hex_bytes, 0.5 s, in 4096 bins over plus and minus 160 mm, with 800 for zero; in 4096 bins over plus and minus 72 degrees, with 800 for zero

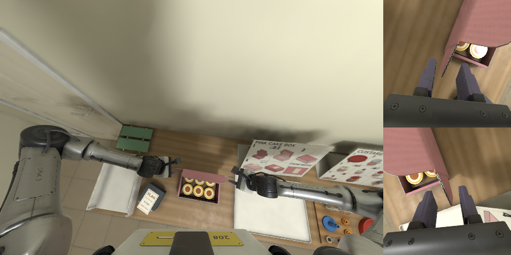R 218 708 -2, -47 87 18, 36 0 93, 38. L -96 709 46, 50 87 3, 6 0 -100, 35. Base. Head 0 69. Camera 932, 0 93 36, 100 0 0

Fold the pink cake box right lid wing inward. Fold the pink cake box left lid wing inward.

80182696E80080080099680B7CF96B7F67FF80C9FB800800800800800
